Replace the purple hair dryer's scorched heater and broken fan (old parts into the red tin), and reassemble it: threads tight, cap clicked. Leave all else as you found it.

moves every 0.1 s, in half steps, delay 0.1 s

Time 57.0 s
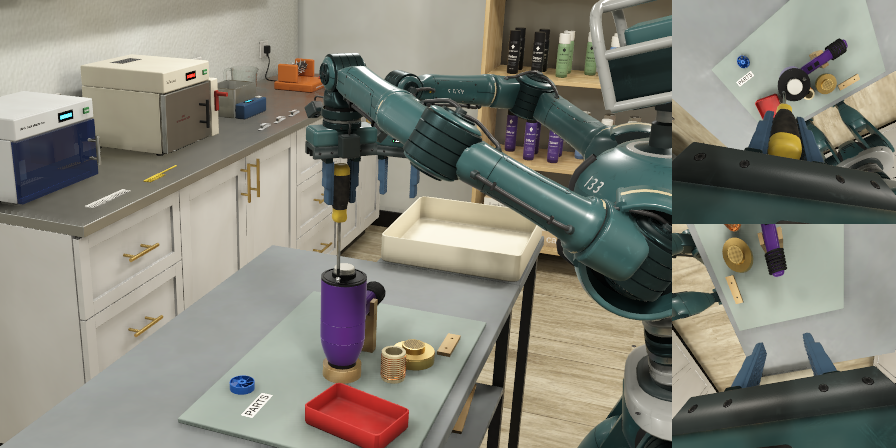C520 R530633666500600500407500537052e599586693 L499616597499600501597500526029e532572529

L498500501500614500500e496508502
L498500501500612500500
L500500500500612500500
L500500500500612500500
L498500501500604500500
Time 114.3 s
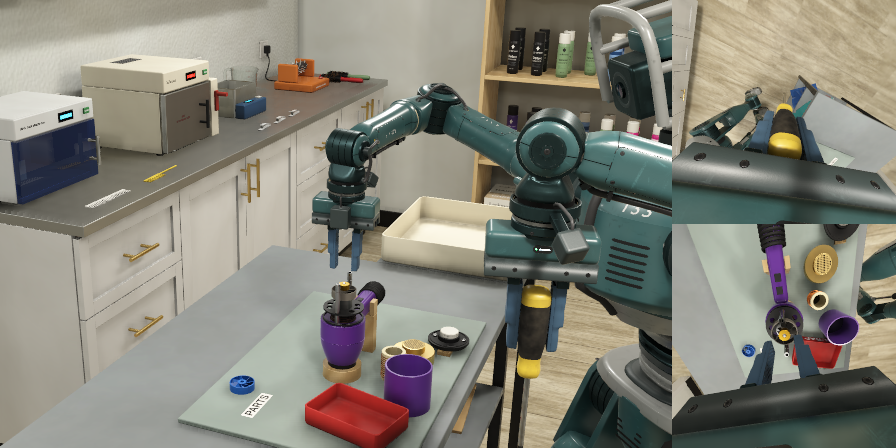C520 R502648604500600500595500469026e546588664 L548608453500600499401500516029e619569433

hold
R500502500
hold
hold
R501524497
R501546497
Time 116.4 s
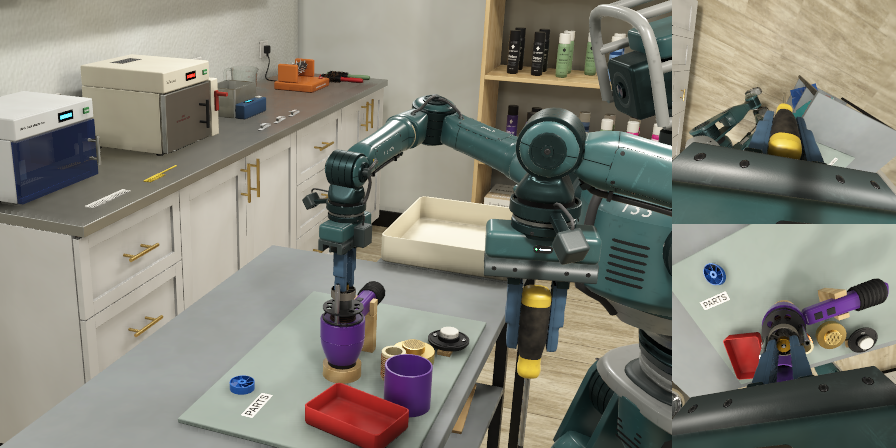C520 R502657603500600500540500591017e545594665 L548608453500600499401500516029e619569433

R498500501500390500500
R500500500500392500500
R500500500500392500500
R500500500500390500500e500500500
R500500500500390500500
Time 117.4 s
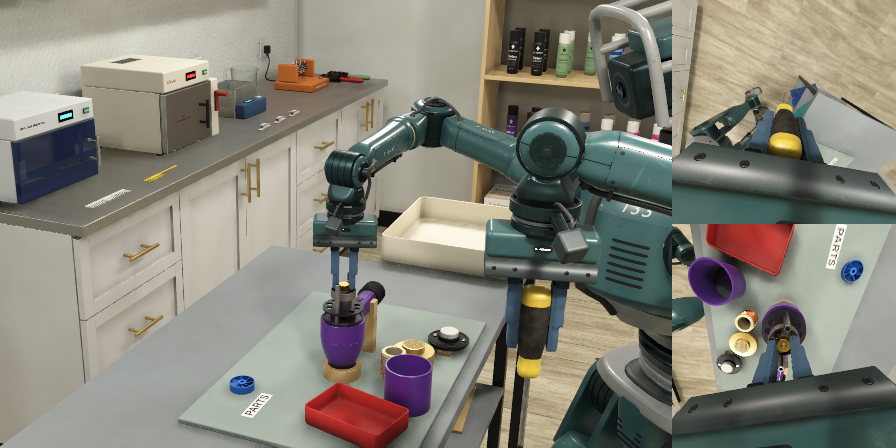C520 R502657603500600500400500492017e545595665 L548608453500600499401500516029e619569433

R500500500500390500500
R500500500500390500500e500500500
R500500500502390499500
R500500500502392499500
R500500500500392500500
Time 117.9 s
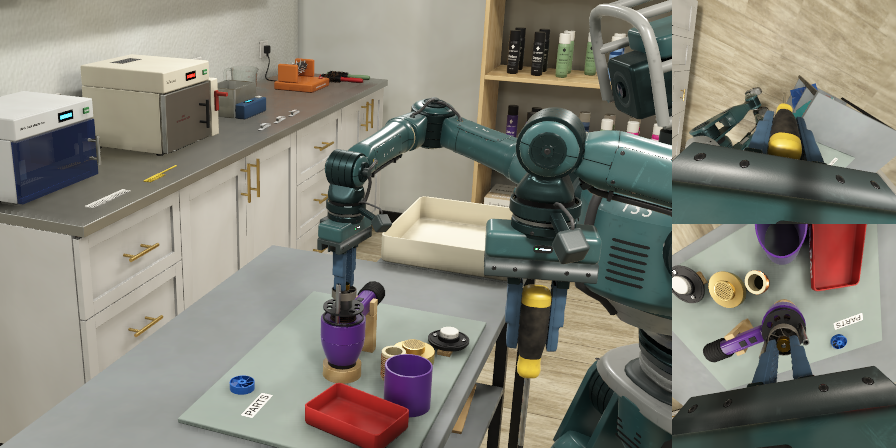C520 R502657603500600500456500410017e545595665 L548608453500600499401500516029e619569433

R501500502500390500500e504496503
R500500500500390500500
R500500500502392499500
R500500500502398499510
R500500500500436500500
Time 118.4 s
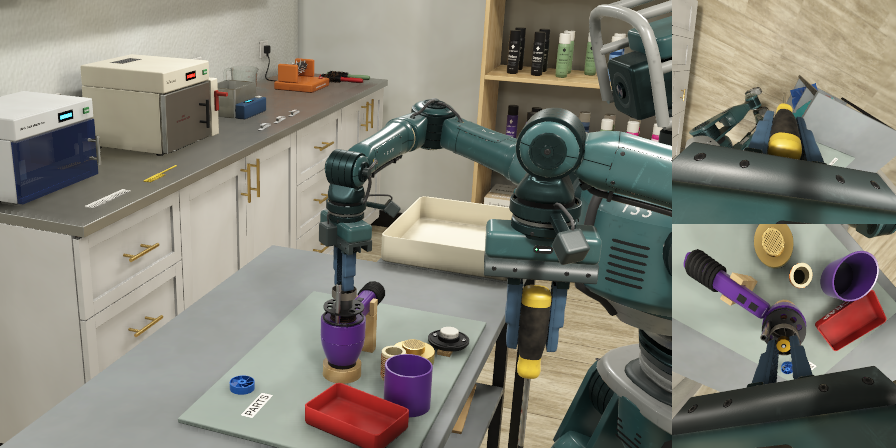C520 R502657603500600500554500416017e545596665 L548608453500600499401500516029e619569433

R500500500500478500500
hold
R500498500500502500500
R500484500500510500500
R500470500500522500500
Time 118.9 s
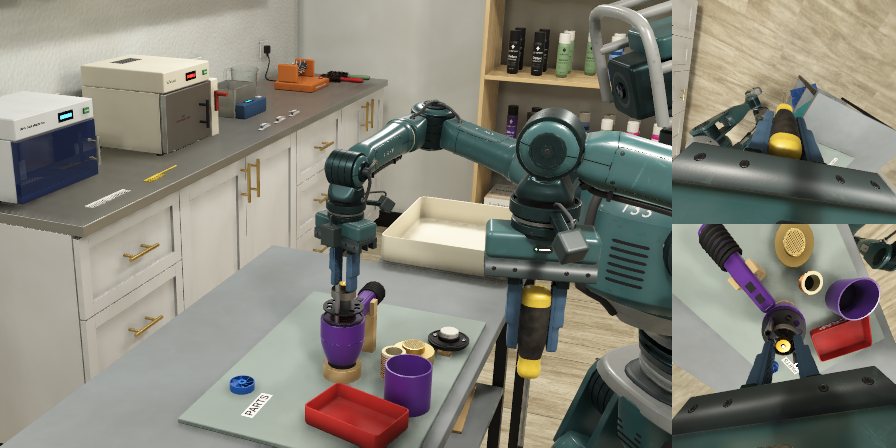C520 R502657603500600500569500427027e545596665 L548608453500600499401500516029e619569433

R500470500500540500500
R500478500500560500500e503488501
R500490500500584500500e502488499
R500498500500602500500e503492501
R500500500500608500500
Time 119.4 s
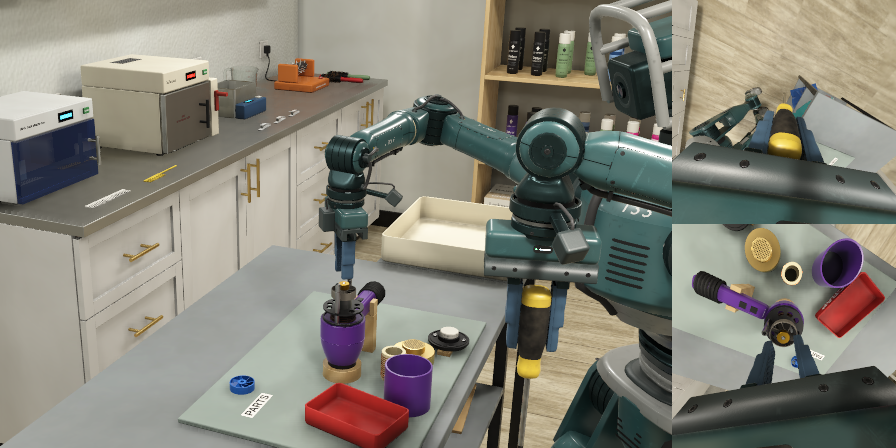C520 R502651603500600500518500402027e545594665 L548608453500600499401500516029e619569433

R500500500500610500500
R501500502500610500500
R501500502501610502500
R500500500499610503500e504492503
R500500500498610501500
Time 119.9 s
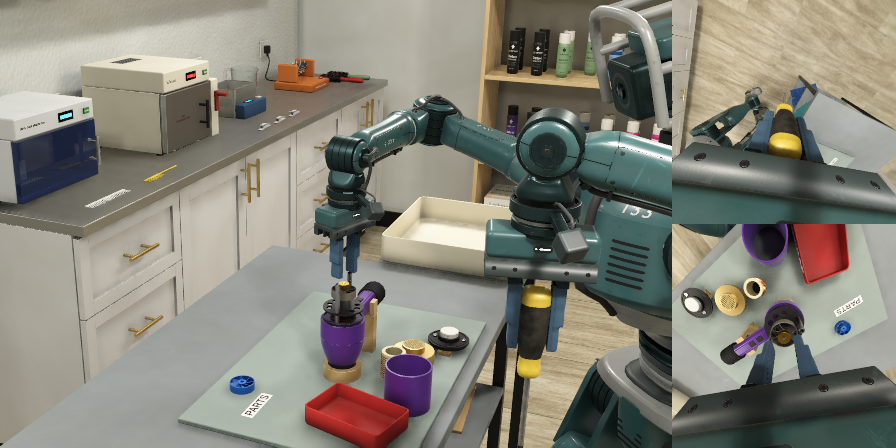C520 R502651604500600501424501435027e545594665 L548608453500600499401500516029e619569434

R500500500500610500500
R500500500500610500500
R500500500498610501500e502494499
R500500500498610501500
R500500500500610500500
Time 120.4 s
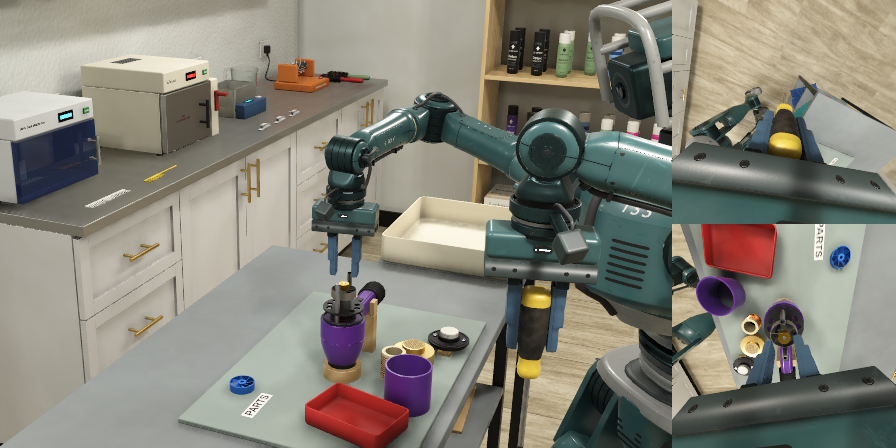C520 R502651604500600500405500532027e545592665 L548608453500600499401500516029e619569433

R500500500500610500500
R500500500500610500500e499496498
R502500499500610500500
R500500500498610501500
R500500500498610501500e503494501
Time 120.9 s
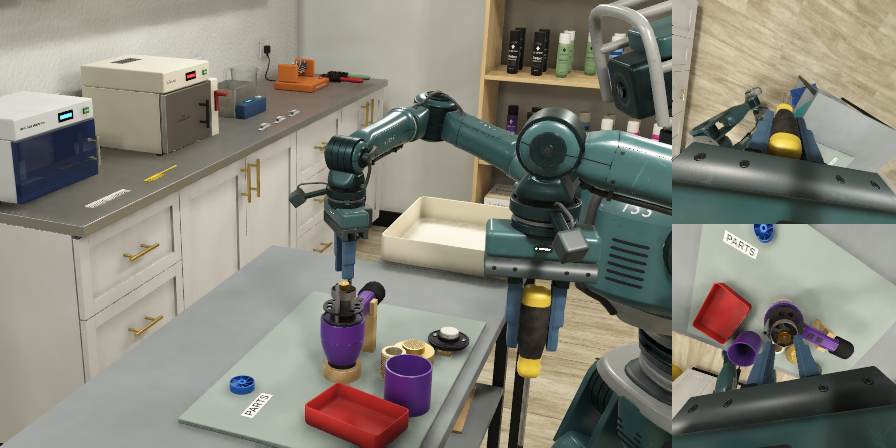C520 R502651603501600500480500598027e545592664 L548608453500600499401500516029e619569433

R500500500500610500500
R500500500500610500500
R500502500500610500500
R500500500500610500500e501492497
R500500500500610500500
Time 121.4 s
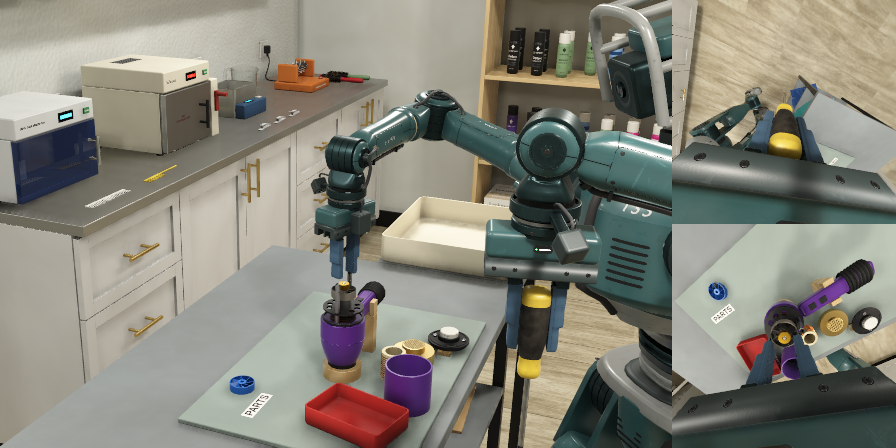C520 R502651604500600500575500567027e546591665 L548608453500600499401500516029e619569433

R500500500500608500500
R500512500500602500500
R500526500500590500500e500496500
R500530500500566500500e496500497
R500524500500540500500e497504499
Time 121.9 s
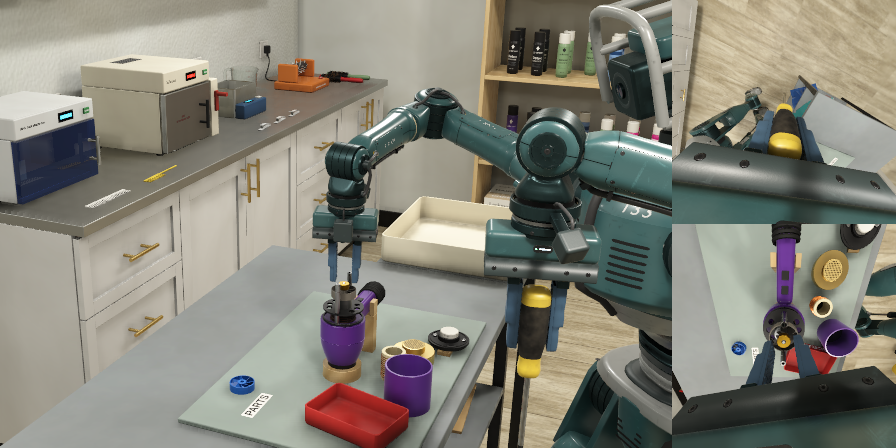C520 R502655604500600500598500481027e546590664 L548608453500600499401500516029e619569433

R500514500500518500500
R500504500
hold
hold
R500500500500500500472
hold
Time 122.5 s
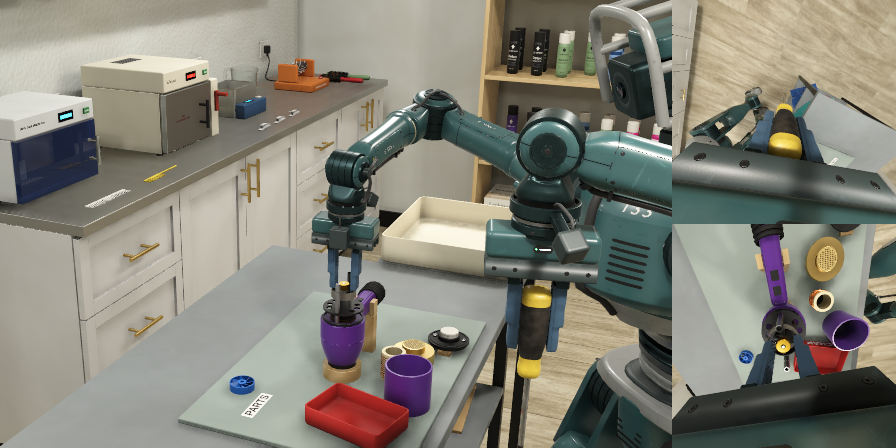C520 R502657603500600500595500469027e545591664 L548608453500600499401500516029e619569433

hold
hold
R500500500500494500500
R500500500500454500500
R500500500500412500500
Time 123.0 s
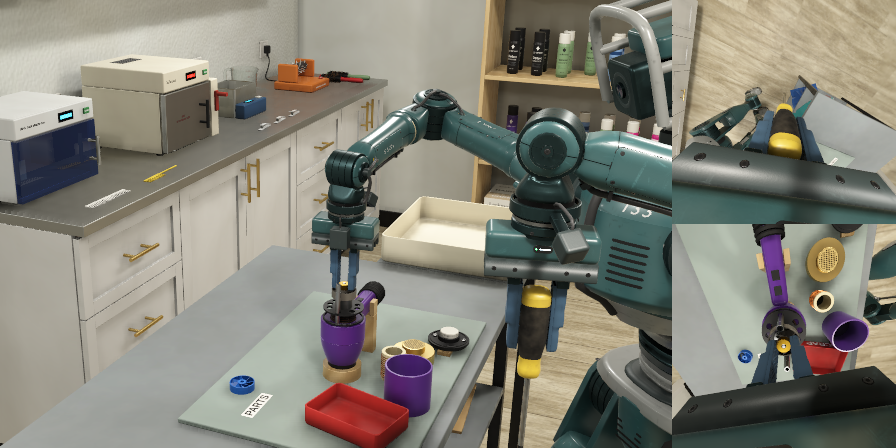C520 R502657603500600500597500474018e545591664 L548608453500600499401500516029e619569433

R500500500500394500500
R500500500500392500500e501500502
R500500500500392500500
R500500500500390500500
R500500500500390500500
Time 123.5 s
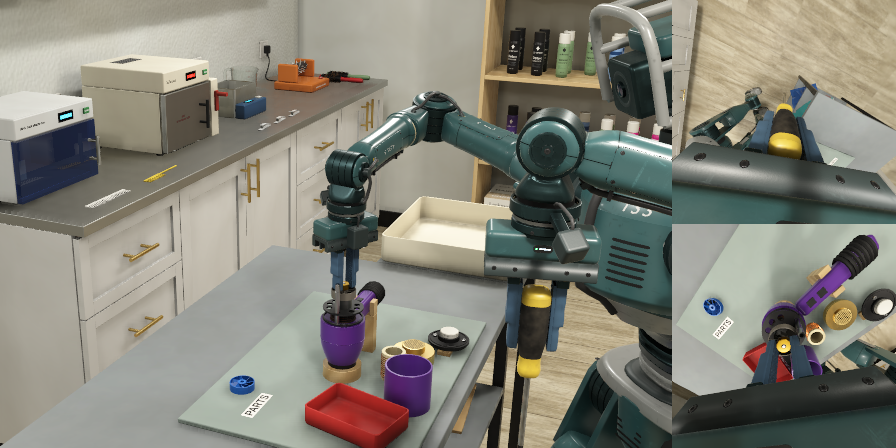C520 R502657603500600500574500567018e545592664 L548608453500600499401500516029e619569433

R500500500500390500500e499500498
R500500500500392500500
R500500500500392500500
R498500501502390499500
R498500501502390499500e500496500
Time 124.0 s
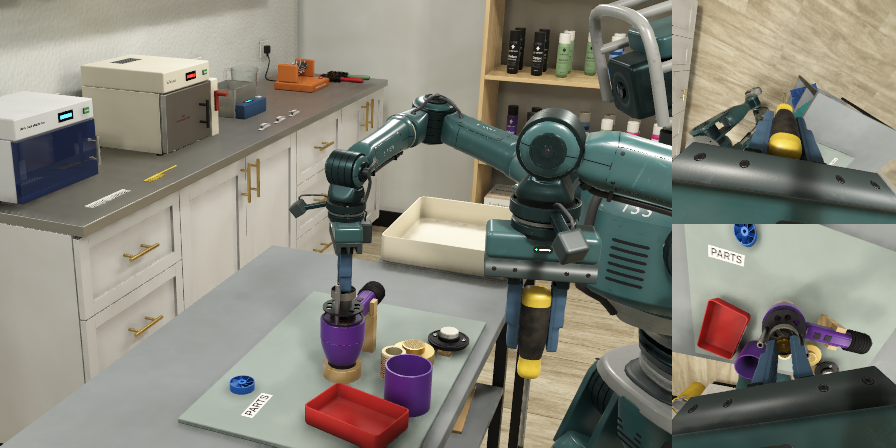C520 R502657603500600500480500598018e545593665 L548608453500600499401500516029e619569433

R500500500500390500500
R500500500500390500500
R500500500500390500500
R500500500500392500500e500500500
R500500500500392500500
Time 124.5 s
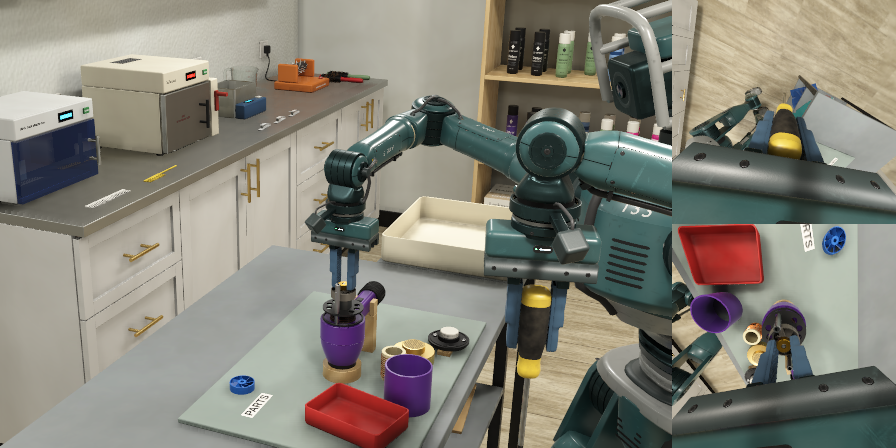C520 R502657603500600500406500533018e545594664 L548608453500600499401500516029e619569433

R500500500500390500500
R500500500500390500500
R500500500500390500500e499500498
R500500500500390500500
R500500500502390499500
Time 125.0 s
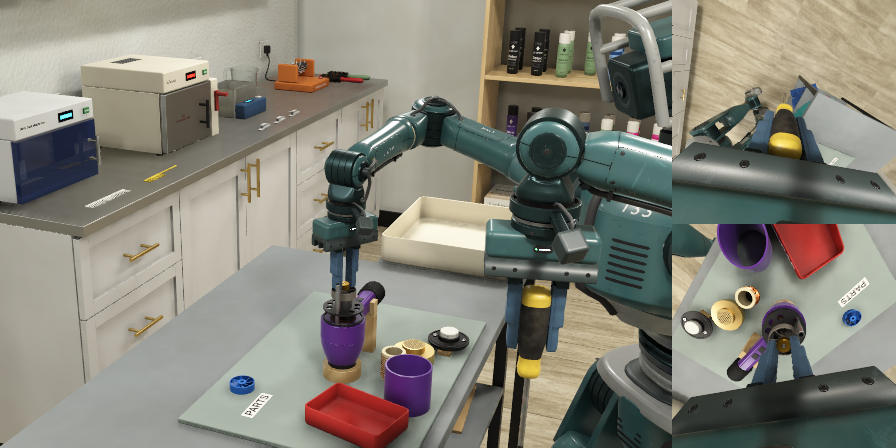C520 R502657603500600500424500436018e545594665 L548608453500600499401500516029e619569433

R501500502502390499500e500498500
R501500502500392500500
R500500500500392500500
R500500500500390500500
R500500500500390500500e499500498
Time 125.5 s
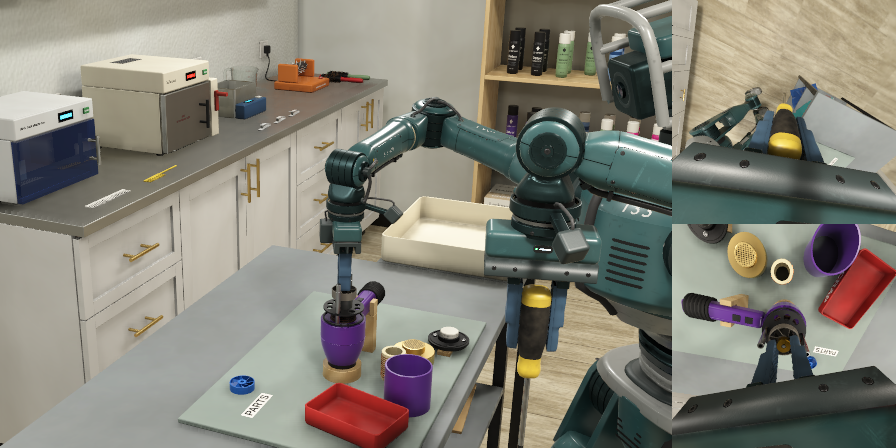C520 R502657604500600500516500401018e545595665 L548608453500600499401500516029e619569433

R500500500500398500510
R500500500503436501509
hold
R500500500500496500500
R500496500500502500500
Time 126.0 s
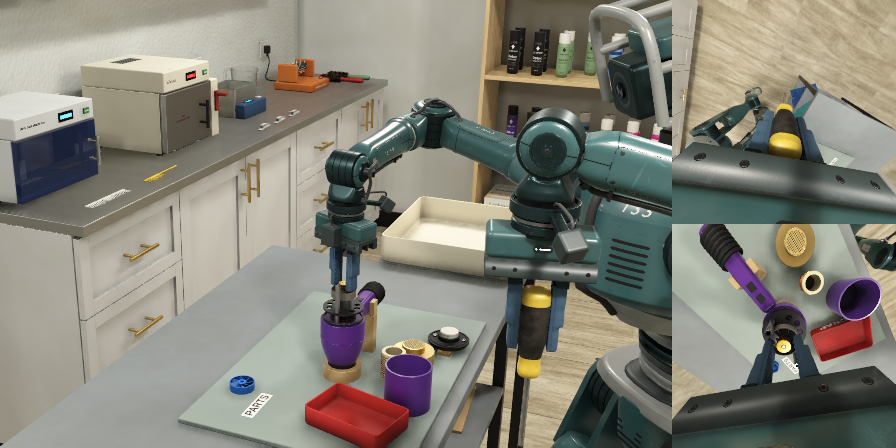C520 R502657604500600500569501427027e545595665 L548608453500600499401500516029e619569433

R500484500500510500500
R500470500500522500500
R500470500500540500500
R500478500500560500500
R500490500498584501500e502490499
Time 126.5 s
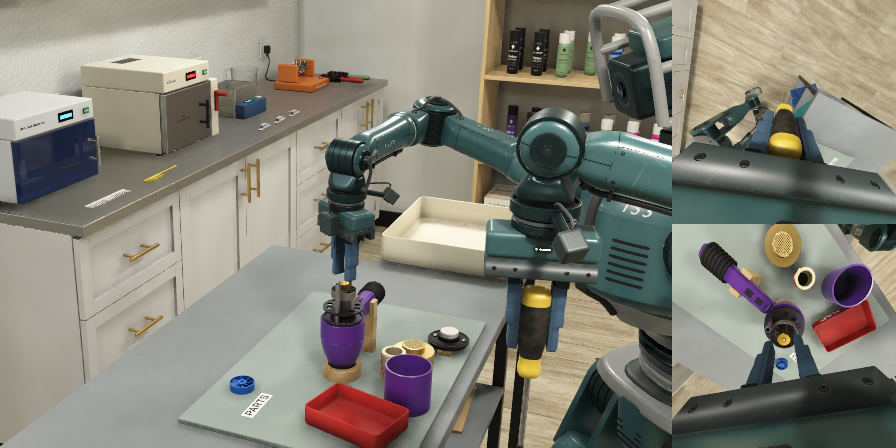C520 R502652604500600500550501414027e545594665 L548608453500600499401500516029e619569433

R500498500498602501500e502490499
R500500500500608500500
R500500500500610500500
R500500500498610501500
R501500502498610501500e503494501
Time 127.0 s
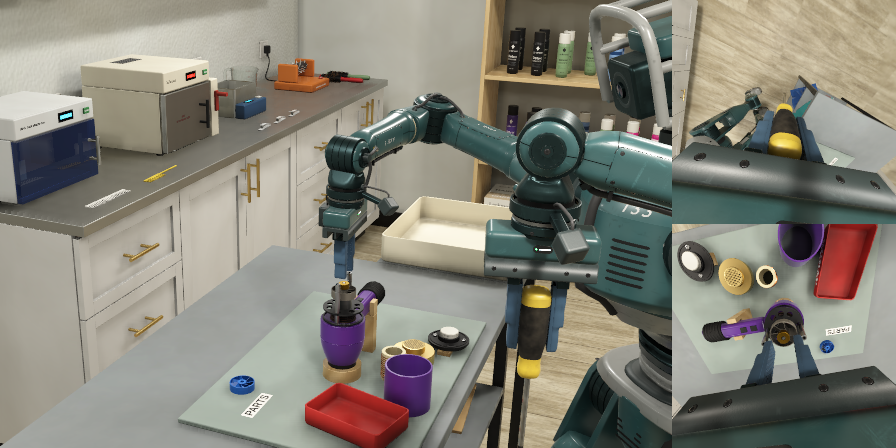C520 R502651603500600501457500410027e545593665 L548608453500600499401500516029e619569433

R501500502500610500500
R500500500500610500500
R499500498498610501500
R500500500498610501500e502494499
R502500499500610500500
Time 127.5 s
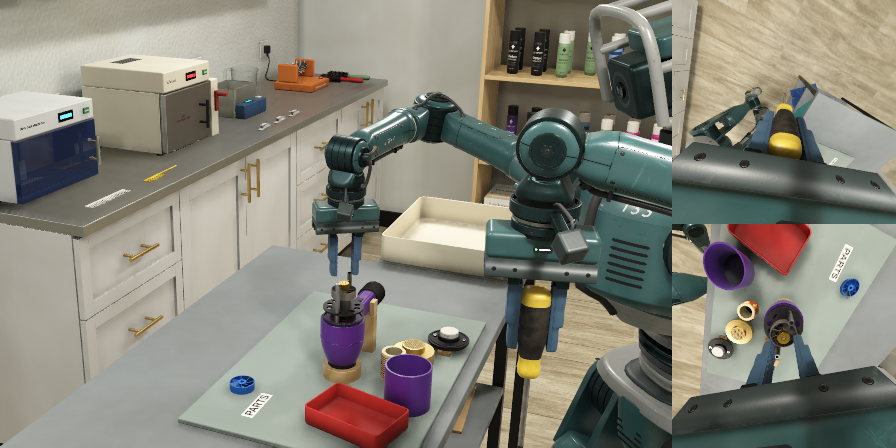C520 R502651604500600500400500491027e545592665 L548608453500600499401500516029e619569433

R502500499500610500500
R500500500500610500500
R500500500500610500500e503490501
R500500500498610501500
R500500500500610500500
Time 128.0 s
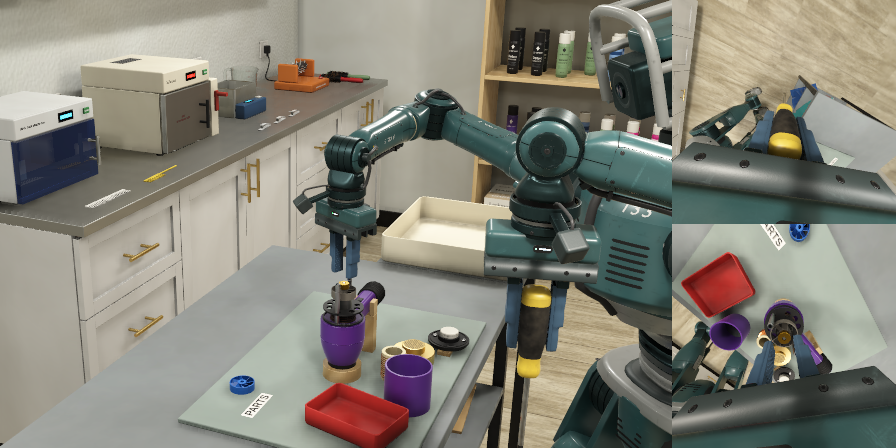C520 R502651604500600500442500582027e545591664 L548608453500600499401500516029e619569433

R500500500500610500500
R500500500500610500500e503492501
R500500500500610500500
R500500500500610500500
R500500500500610500500
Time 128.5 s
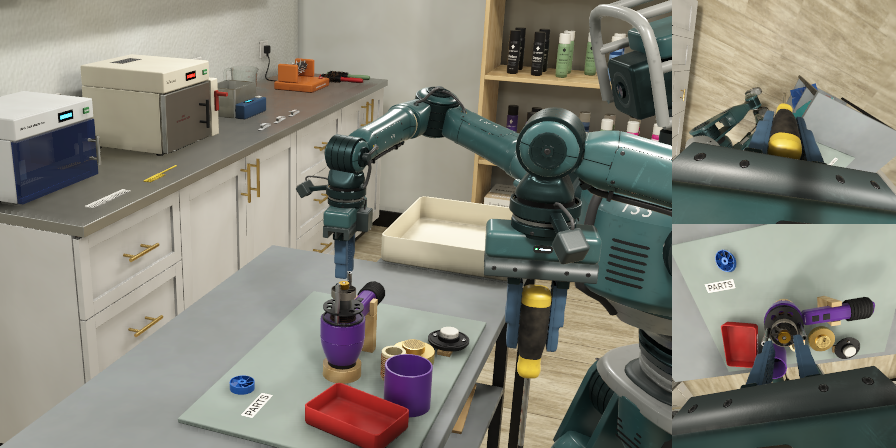C520 R502651603500600500541500591027e546589664 L548608453500600499401500516029e619569433

R500500500500610500500e502492499
R500500500501610502500
R500502500500610500500
R500514500500602500500
R500526500500590500500
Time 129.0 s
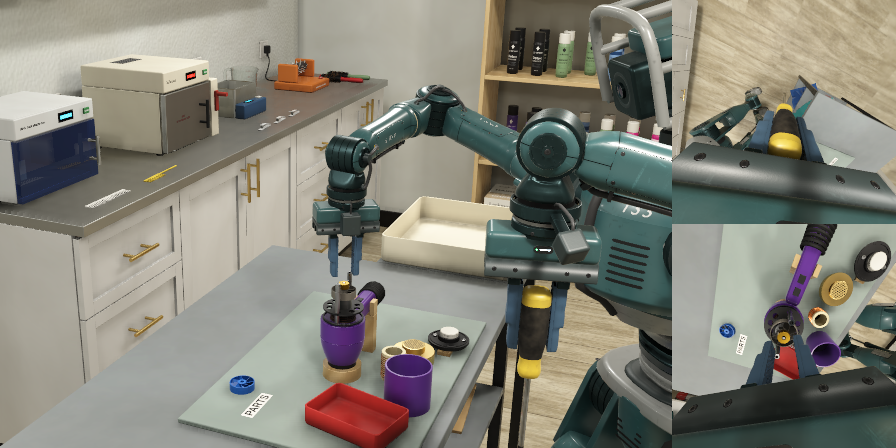C520 R502651603500600500599500511027e546589664 L548608453500600499401500516029e619569433

R500528500500564500500
R501524502500540500500
R500514500498520501500
hold
hold
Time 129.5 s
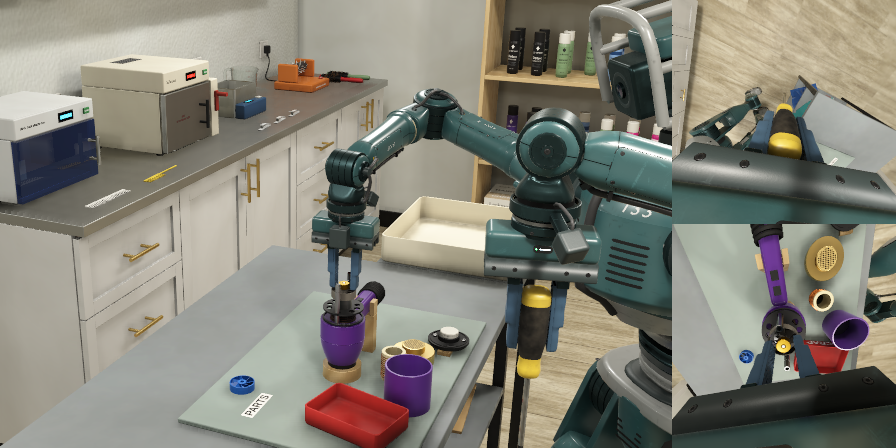C520 R502657603500600500595500468027e545590664 L548608453500600499401500516029e619569433

hold
R500500500500500500473
hold
hold
hold
R500500500500474500500
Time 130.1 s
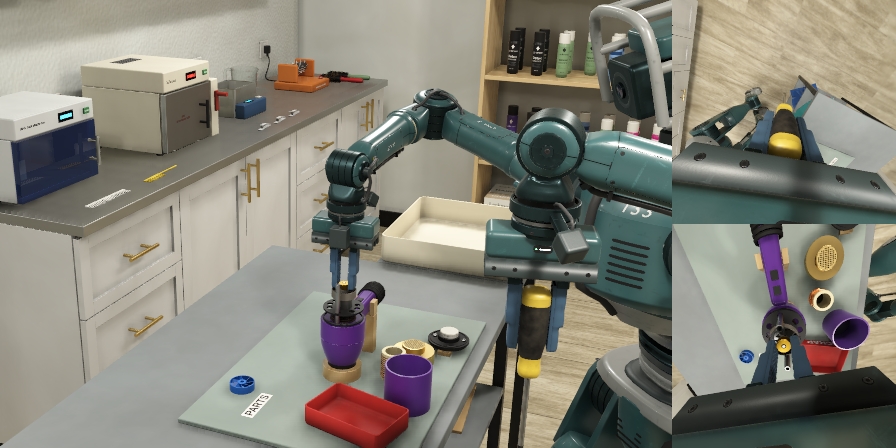C520 R502657603500600500595500468019e545590664 L548608453500600499401500516029e619569433

R500500500500430500500
R500500500502402499500
R500500500502392499500
R500500500500390500500
R501500502500392500500
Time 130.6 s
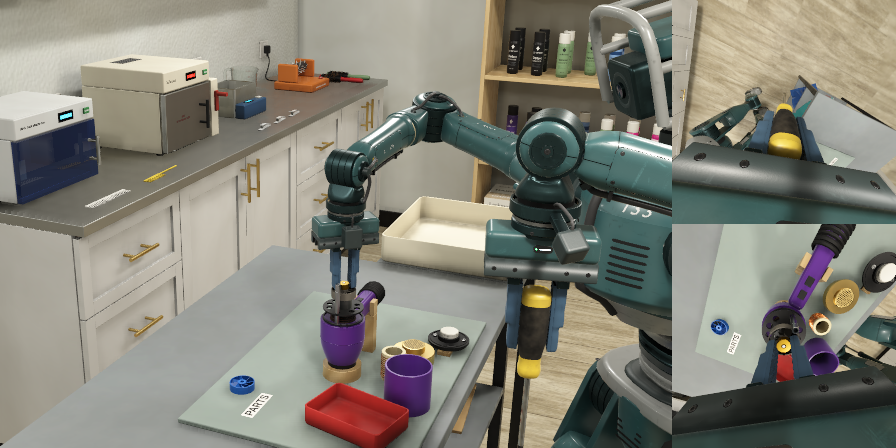C520 R502657603500600500591500542019e545592664 L548608453500600499401500516029e619569433

R500500500500392500500e500500500
R500500500500390500500
R500500500500390500500
R500500500500390500500
R500500500500390500500e500498500
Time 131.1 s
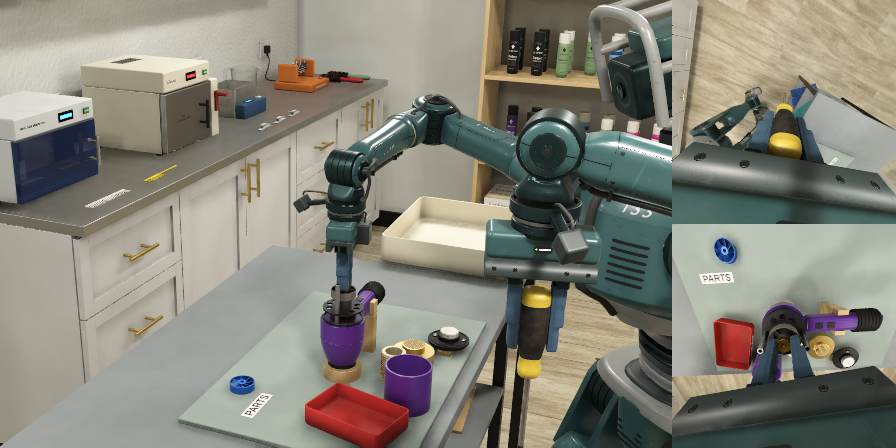C520 R502657603501600500511500599019e545593665 L548608453500600499401500516029e619569433

R498500501500390500500
R500500500501390502500
R500500500501392502500
R500500500500392500500e499498498
R500500500502390499500
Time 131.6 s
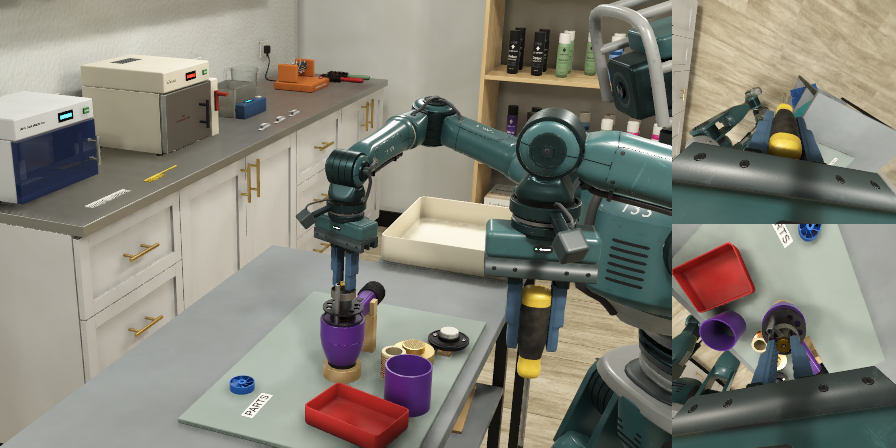C520 R502657603500600500420500560019e545594665 L548608453500600499401500516029e619569433

R500500500500390500500
R500500500500390500500
R500500500500390500500e500500500
R500500500502390499500
R500500500502392499500
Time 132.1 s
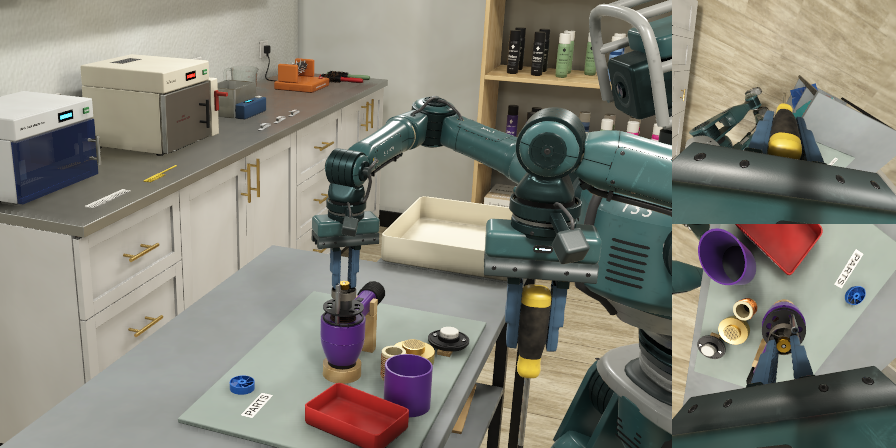C520 R502657603500600500408500462019e545594665 L548608453500600499401500516029e619569433

R500500500500392500500
R501500502500390500500e504498503
R500500500500390500500
R500500500502390499500
R500500500502390499500
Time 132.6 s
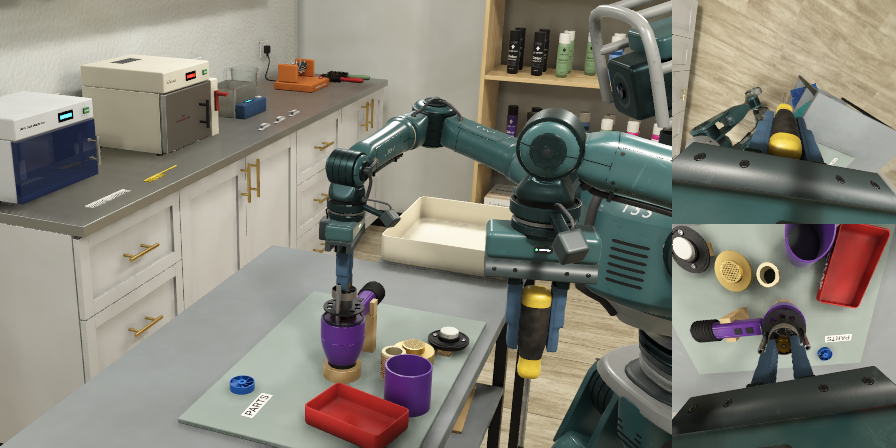C520 R502657603500600500485500401019e545595665 L548608453500600499401500516029e619569433

R500500500500392500500
R500500500500392500500e500498500
R500500500502414499510
R500500500502458499508
R500500500500490500500
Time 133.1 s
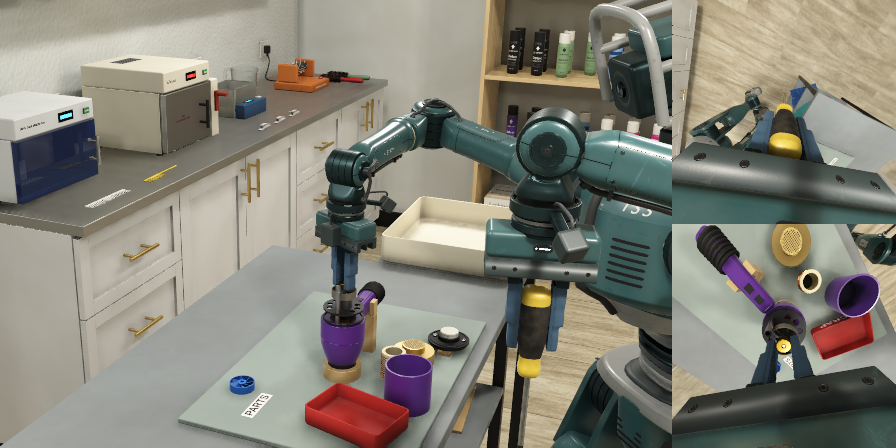C520 R502657603500600500568500427024e545595665 L548608453500600499401500516029e619568433

hold
R500490500500506500500
R500476500500514500500
R500468500500530500500
R501474502500550500500
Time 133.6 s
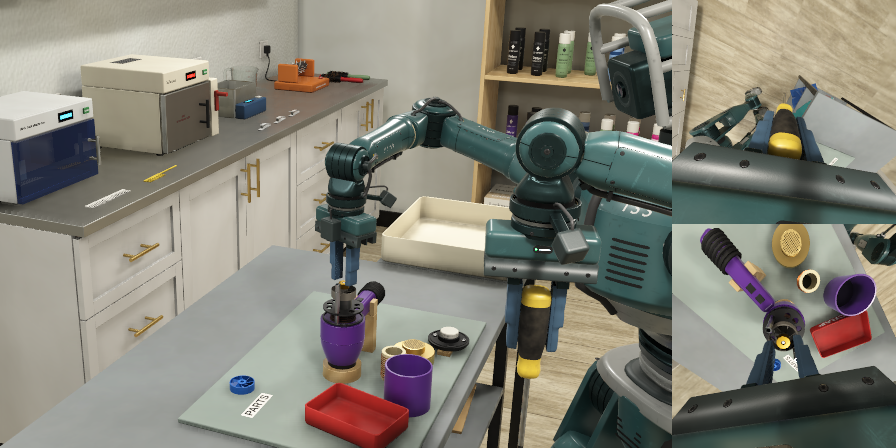C520 R502653603500600500563500422027e545595665 L548608453500600499401500516029e619569433

R500484500500570500500
R500494500500588500500e502490499
R500500500500598500500
R500500500500600500500
R500500500500600500500
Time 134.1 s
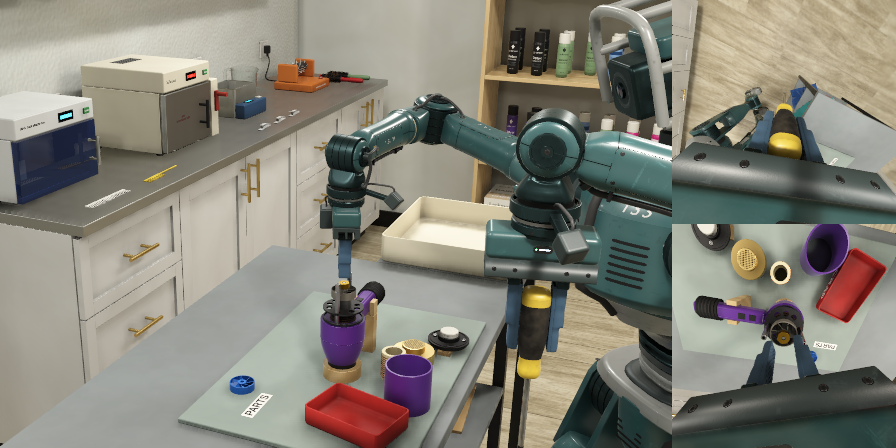C520 R502650603500600500492500400027e545593665 L548608453500600499401500516029e619569433

R501502502500600500500
R501500502500600500500e504492503
R500500500498602501500
R499500498499602503500
R500500500500600500500
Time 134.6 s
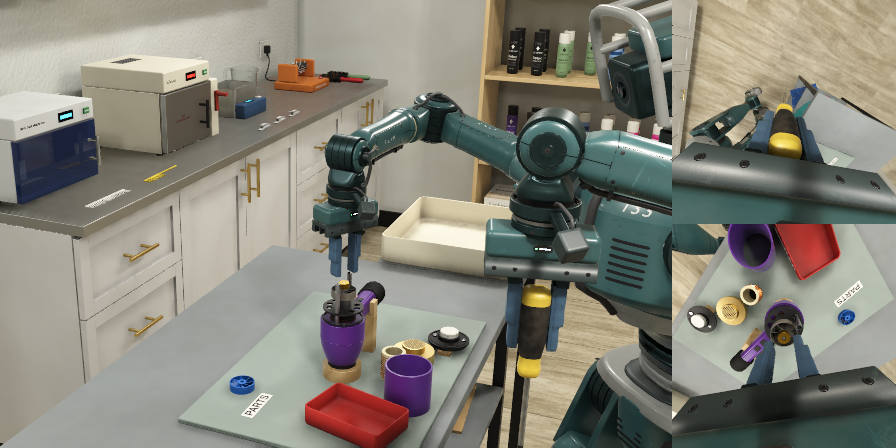C520 R502651604500600500414500449027e545592665 L548608453500600499401500516029e619569433

R500506500500598500500e499496498
R500520500500594500500
R500528500500576500500
R500528500500552500500
R500520500498528501500
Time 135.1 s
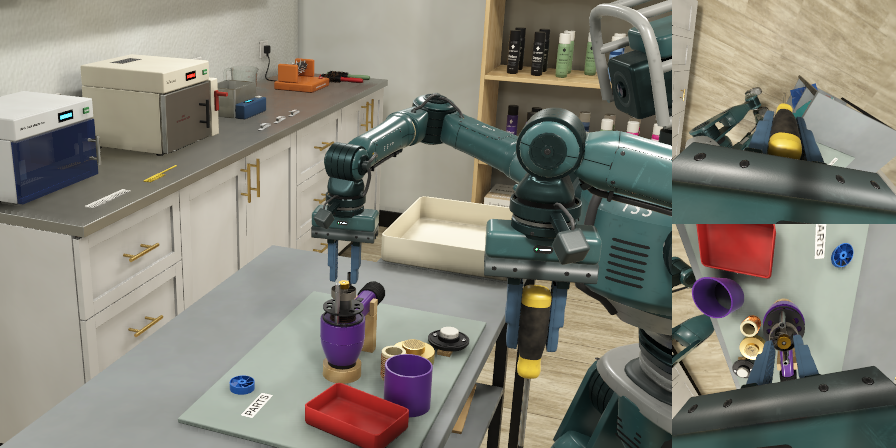C520 R502655604501600500404500528027e545593664 L548608453500600499401500516029e619569433

R500510500500510500500
R501502502500502500500
hold
hold
R500500500500500500473
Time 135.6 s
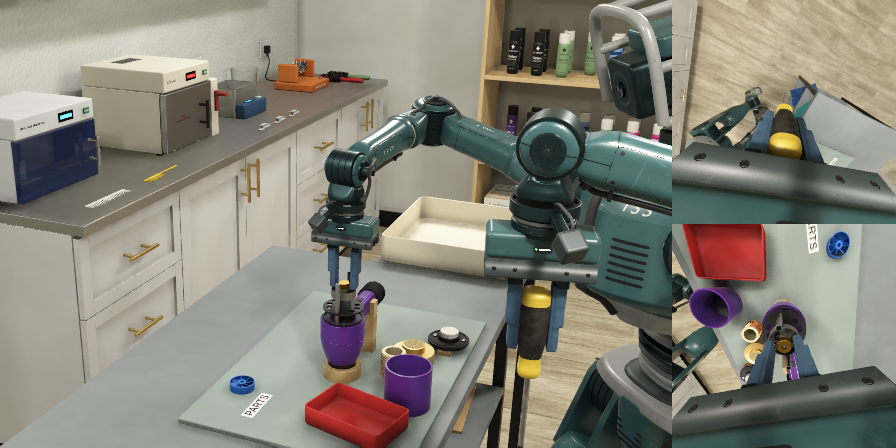C520 R502657604500600500407500536027e545594665 L548608453500600499401500516029e619569433

hold
hold
hold
hold
hold
R500500500500478500500
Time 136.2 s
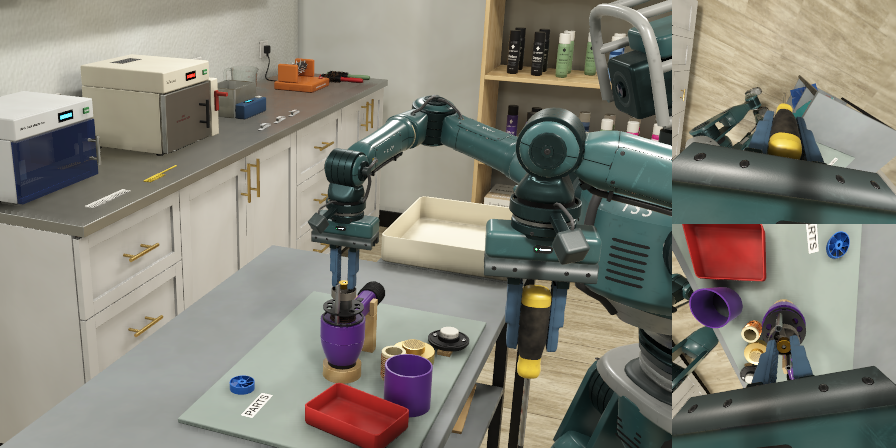C520 R502657604500600500407500536018e545594665 L548608453500600499401500516029e619569433

R500500500500436500500e498498496
R500500500500408500500
R500500500500400500500
R500500500500398500500e499498498
R500500500500398500500
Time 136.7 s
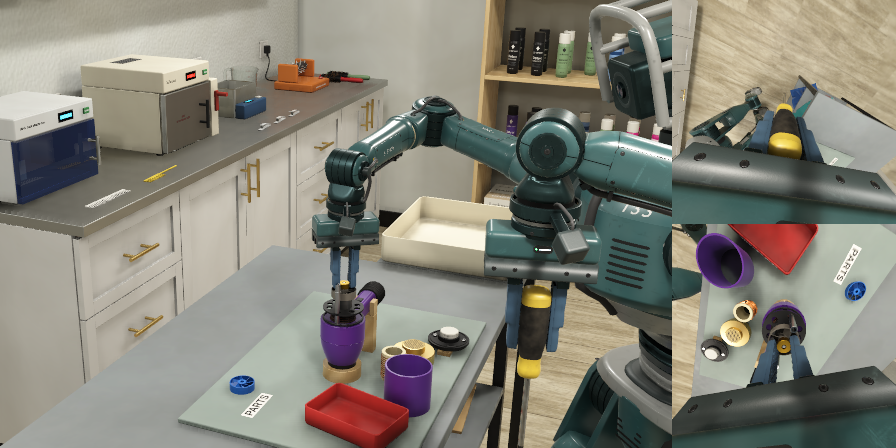C520 R502657604500600500405500468018e545594665 L548608453500600499401500516029e619569433

R500500500502398499500
R500500500502398499500
R500500500500398500500
R500500500500398500500e500500500
R500500500500398500500
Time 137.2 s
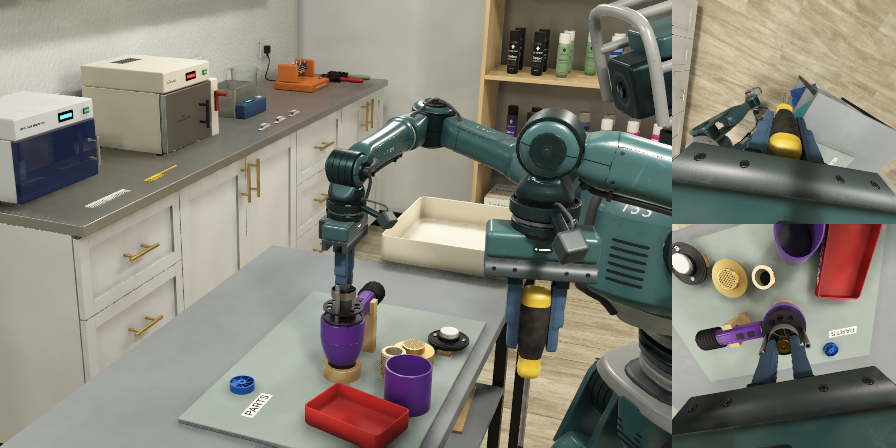C520 R502657604500600500473500404018e545595665 L548608453500600499401500516029e619569433

R500500500502398499500
R500500500502398499500
R500500500500398500500e502494499
R500500500500422500500
R500498500500462500500
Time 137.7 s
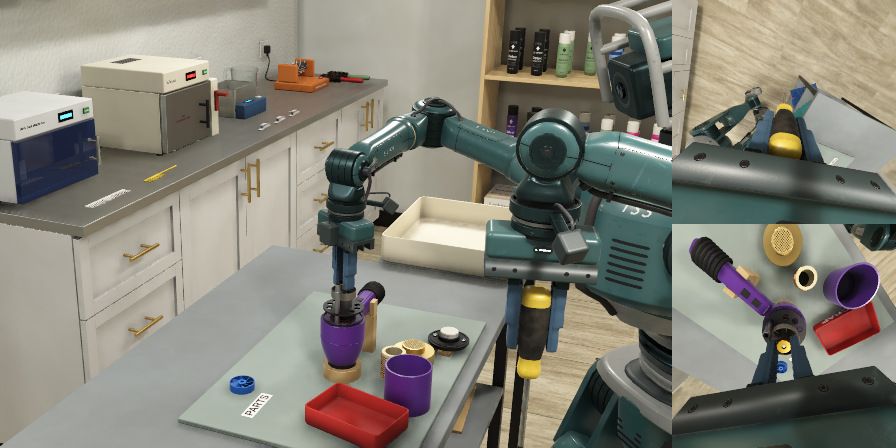C520 R502657604500600500562500421018e545595665 L548608453500600499401500516029e619569433

hold
R500496500
R500494500
R500494500
hold
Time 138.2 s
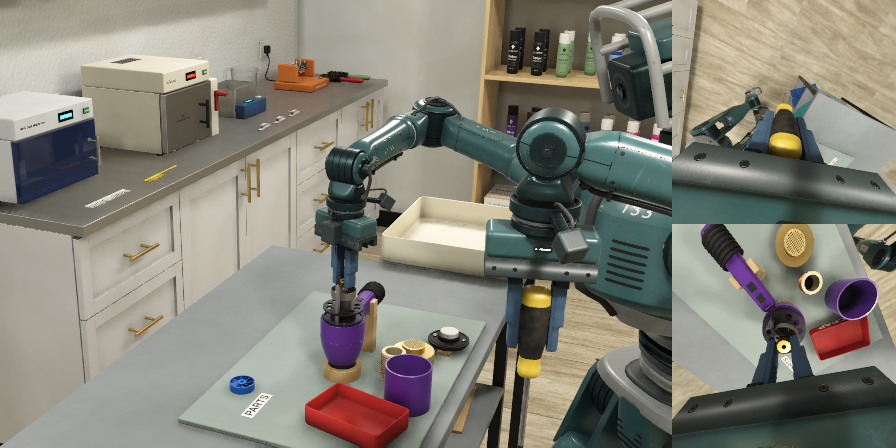C520 R502656603500600500569500428018e545595665 L548608453500600499401500516029e619569434

hold
hold
R501476502500504500500
R500454504500512500500
R500460512500530500500
R496478518500550500500
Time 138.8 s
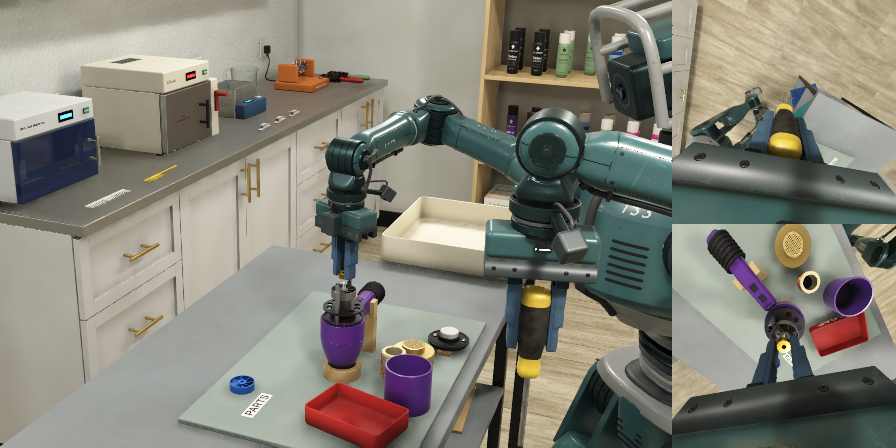C520 R502651604500600500566500425018e546593665 L548608453500600499401500516029e619569434

R496492525500568500500
R496498530500582500500
R495502532500588500500
R495504532500590500500e518502515
R496504534500590500500
